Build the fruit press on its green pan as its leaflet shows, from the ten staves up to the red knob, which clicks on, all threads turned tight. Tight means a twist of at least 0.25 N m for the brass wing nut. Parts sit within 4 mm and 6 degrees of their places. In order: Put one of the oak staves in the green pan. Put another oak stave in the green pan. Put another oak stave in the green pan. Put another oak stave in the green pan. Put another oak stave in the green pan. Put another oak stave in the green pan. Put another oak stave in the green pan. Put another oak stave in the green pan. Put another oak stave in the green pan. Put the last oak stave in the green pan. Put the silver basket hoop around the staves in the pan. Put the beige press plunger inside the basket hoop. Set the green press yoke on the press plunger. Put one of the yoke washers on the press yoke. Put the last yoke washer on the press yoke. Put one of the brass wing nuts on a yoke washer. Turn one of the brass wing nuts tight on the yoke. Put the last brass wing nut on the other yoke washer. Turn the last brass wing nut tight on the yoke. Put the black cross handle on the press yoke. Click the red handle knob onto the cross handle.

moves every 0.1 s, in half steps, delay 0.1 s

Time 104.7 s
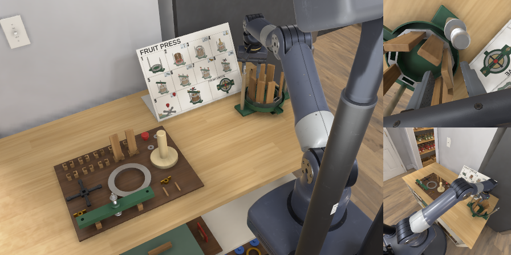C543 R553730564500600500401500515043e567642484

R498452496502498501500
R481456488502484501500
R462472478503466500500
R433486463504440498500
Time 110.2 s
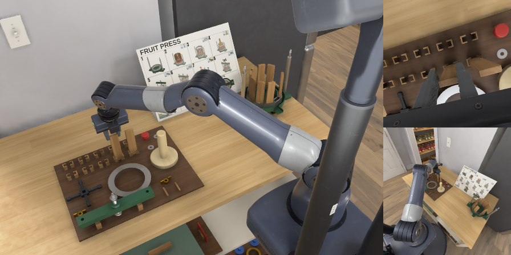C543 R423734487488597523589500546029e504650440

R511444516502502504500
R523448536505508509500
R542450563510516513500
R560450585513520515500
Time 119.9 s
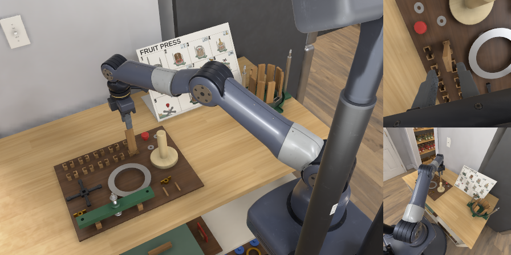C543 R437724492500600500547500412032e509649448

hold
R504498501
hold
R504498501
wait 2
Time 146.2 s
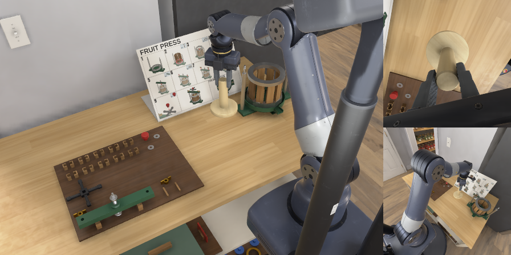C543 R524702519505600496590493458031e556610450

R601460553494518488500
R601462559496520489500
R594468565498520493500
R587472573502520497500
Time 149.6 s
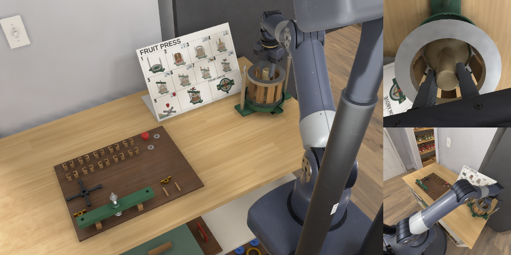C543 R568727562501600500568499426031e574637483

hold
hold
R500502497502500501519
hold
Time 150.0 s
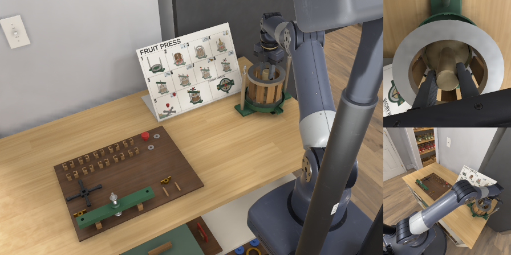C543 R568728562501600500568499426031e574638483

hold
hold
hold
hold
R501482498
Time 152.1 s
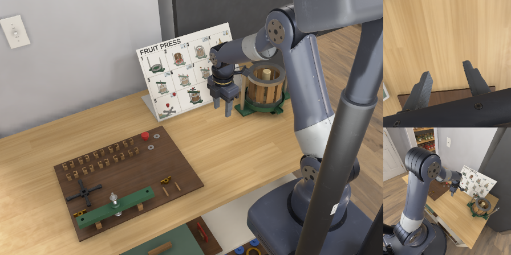C543 R518722501501600500561500420050e555608447

R404506418
R404508418499504502500
R407508417499506502500
R407506415
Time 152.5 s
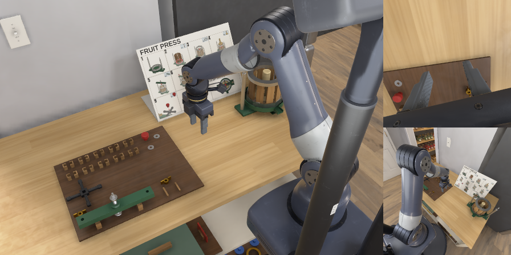C543 R496724482501600500557500418050e545609440

R407506415500504503500
R407506415499506502500
R410506417499506502500
R407506415499504502500
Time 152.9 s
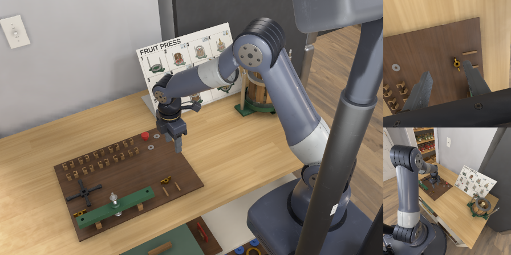C543 R475726463501600500554500416050e535612432

R408506416499504502500
R408506416499506502500
R407506417499506502500
R409506419499504502500
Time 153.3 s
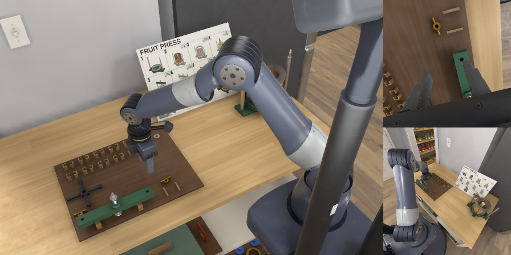C543 R455728444501600500551500414050e523618425

R407506417499504502500
R423504430499504502500
R441504446499504502500
R466502469
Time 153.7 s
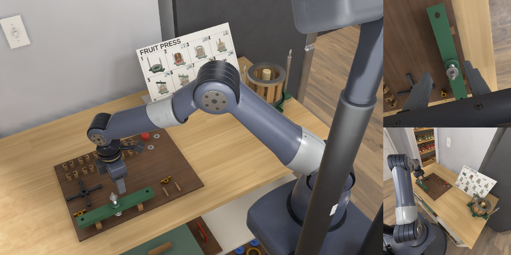C543 R436729428501600500548500412050e511628417

R485500486
hold
hold
R500522503500502500500
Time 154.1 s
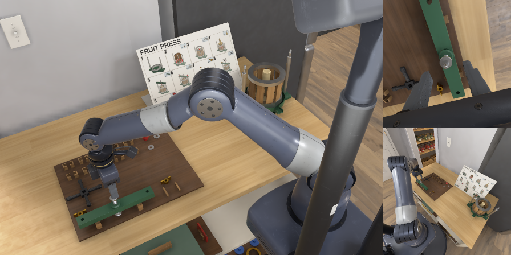C543 R432730425500600500547500412050e508632415

R498546503
R499556502
R500556500
R503558500
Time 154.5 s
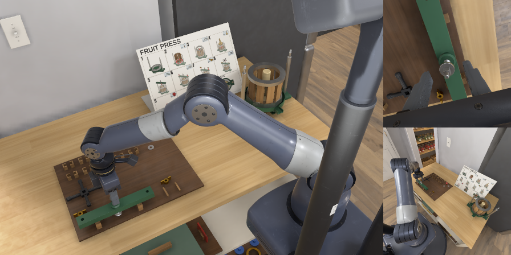C543 R432740425501600500546500411050e505636416

R503556500
R502548501
R500536500
R503520500
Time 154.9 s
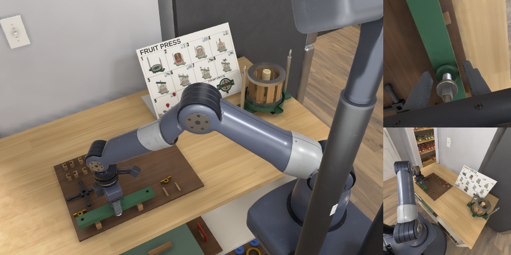C543 R432752425501600500546500411050e501642416

hold
hold
hold
R500498500502500501472
hold
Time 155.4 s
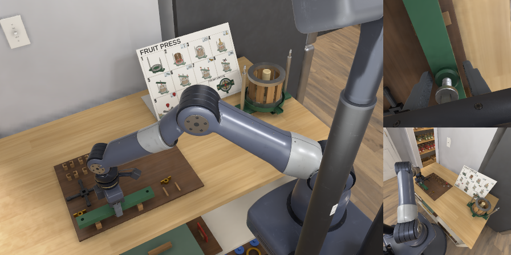C543 R432753425500600500546500411050e501644416

R503498500
hold
hold
hold
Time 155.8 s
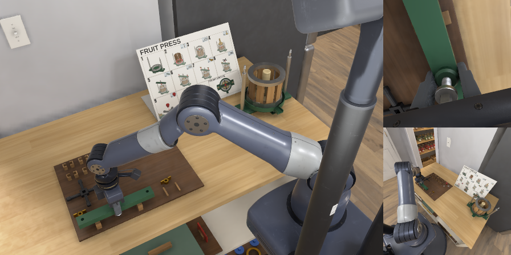C543 R432753425500600500546500411034e501644416

R503494500
R503470500
R506442502500502500500
R515436514499512502500
R532446530499524502500
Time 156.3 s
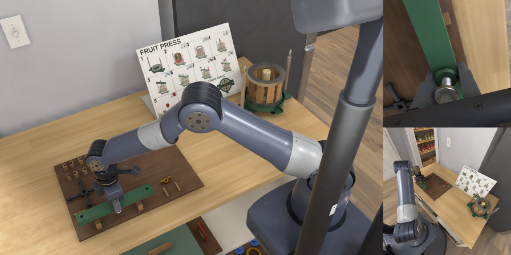C543 R432748425500600500546500411034e503640416

R555452553500540500500
R574454571500554500500
R584458581502562501500
R587460583502566501500
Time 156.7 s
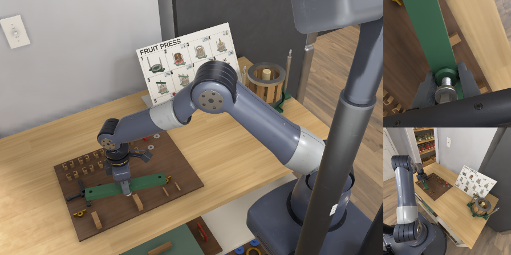C543 R443738436500600500518500402034e512628421

R587462583500564500500
R587464583500564500500
R589464584501564498500
R587462583501562498500
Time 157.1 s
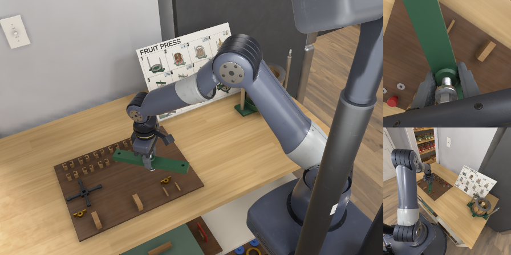C543 R462730455499600501468501405034e525618429

R587460583503562500500
R587460583503562500500
R587460583502562501500
R586460585503562502500
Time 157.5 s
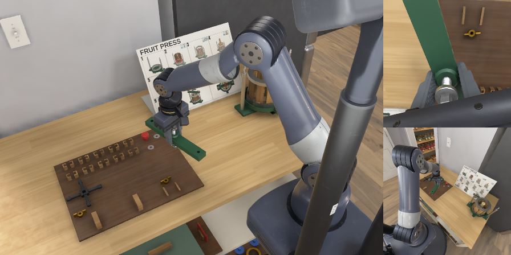C543 R481722474500600502427502431034e537611435

R588458586504562501500
R586460585504562501500
R588462586506562502500
R588462586507562501500
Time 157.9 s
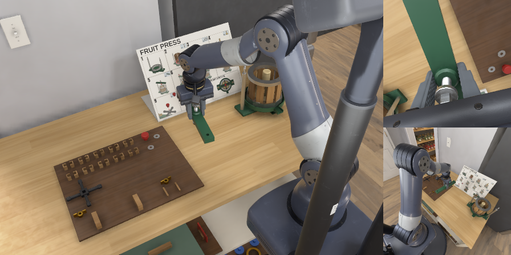C543 R499714493501600504404502473034e549607439

R588464586507562501500
R586466585504560501500
R590468586503562502500
R590472586500562503500
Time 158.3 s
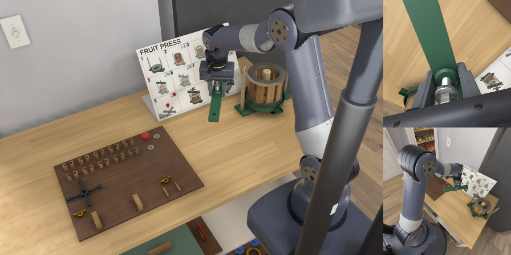C543 R518707512503600507402501521034e557606444

R589476584499562502500
R588480586498562503500
R584484584498562506500
R583488580495560506500
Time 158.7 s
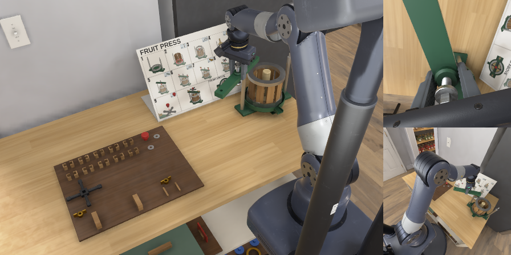C543 R538703531504600504423500564034e563610454

R568490563496546505500
R547494544498532503500
R521494519499516502500
hold
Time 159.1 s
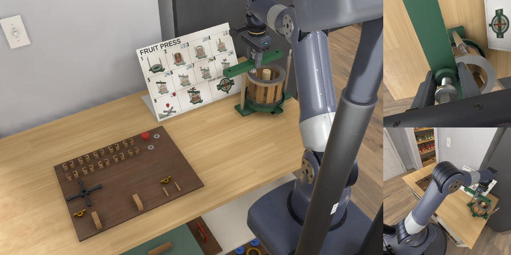C543 R552702545501600500452500587034e569617465

R500494497
hold
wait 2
R500496497
R498496496
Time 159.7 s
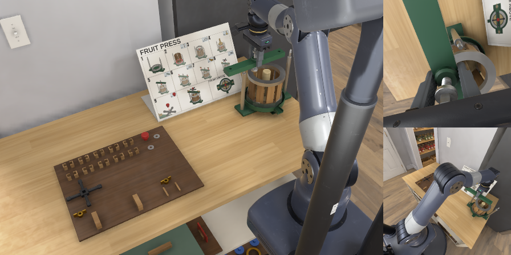C543 R553701546501600500453500588034e569618465

hold
hold
hold
R518496516
R534496534
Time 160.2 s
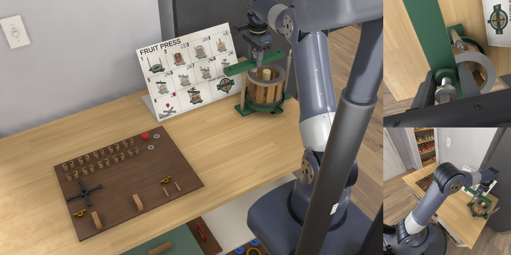C543 R553702546501600500453500588034e569618465

R547498544
R548496545
R547496547
R542498543
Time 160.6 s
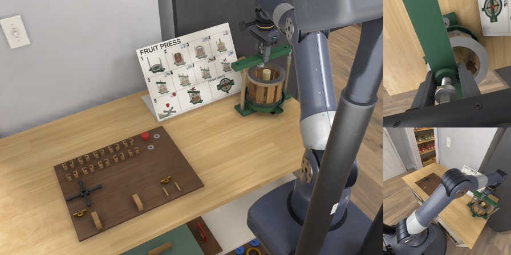C543 R561702555500600500453500588034e572624472

R529504528
R516508512
R506510502
R501508498
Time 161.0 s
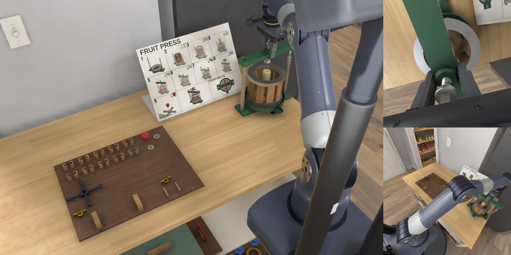C543 R568704562500600500453500588034e575630478

R500506497
R500506497
hold
hold
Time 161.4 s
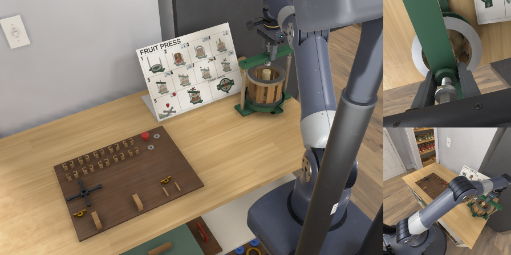C543 R568706562500600500453500588034e575631478

hold
R501508498
R500522500
R500528500
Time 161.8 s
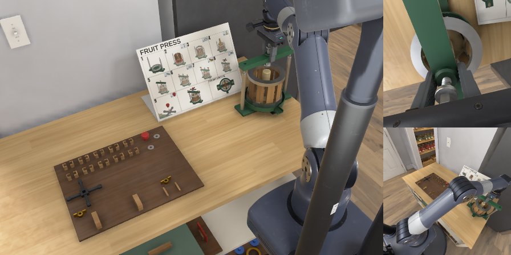C543 R568709562500600500453500588034e575631478

R500524497
R500512497
hold
R501496498
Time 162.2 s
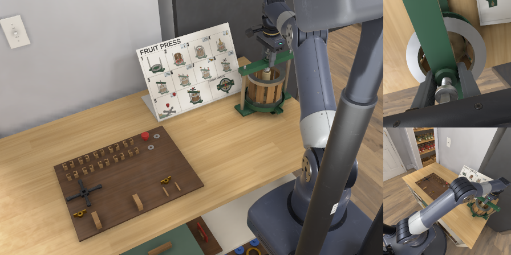C543 R568713562500600500453500588034e575633480

hold
R501498498500500500512
hold
R500500497
hold
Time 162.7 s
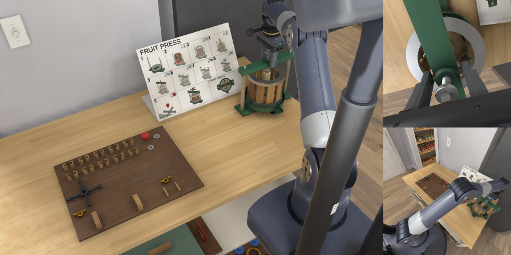C543 R568713562500600500453500588046e575633480

R500496497
R502474497
R499456494
R483458486498498499500
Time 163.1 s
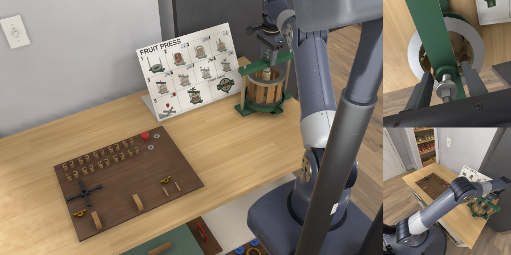C543 R568710562500600500453500588046e575632479

R463472476498496499500
R435480460498492499500
R409488444497490498500
R394498438497488498500
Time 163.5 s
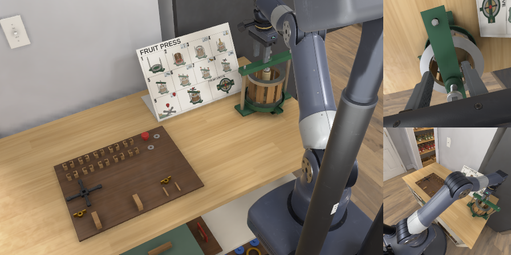C543 R557704556501600499449502586046e571627475

R393508439497488500500
R392522444499486502500
R397532450499486502500
R394542453499486502500
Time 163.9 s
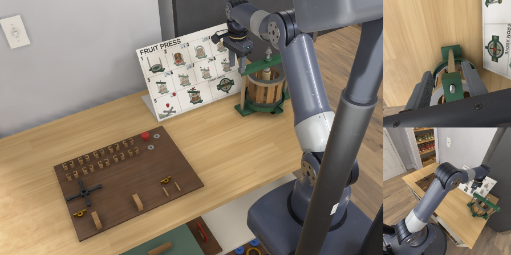C543 R533708543502600497441503581046e560622468

R398550459502486501500
R396558457503486502500
R398560459503486502500
R400560463500486503500
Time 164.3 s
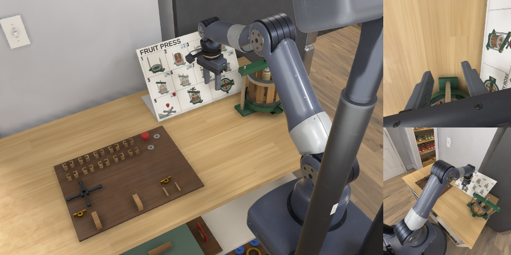C543 R510720534502600499433502574046e549625466

R403560465500484503500
R403564462502484504500
R403564462503486502500
R401562461502486501500
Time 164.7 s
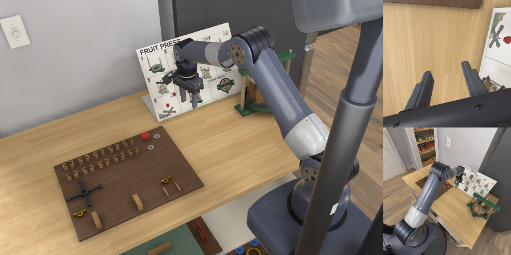C543 R488734525501600500424501566046e536634466

R401562461500486503500
R404562463500486503500
R410558466502486501500
R428546472500488500500
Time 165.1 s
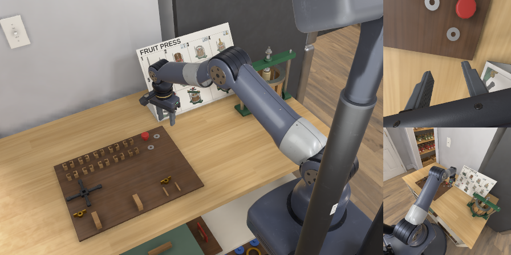C543 R466748517501600500418500557046e522648464

R452530480499492502500
R476514489
hold
hold
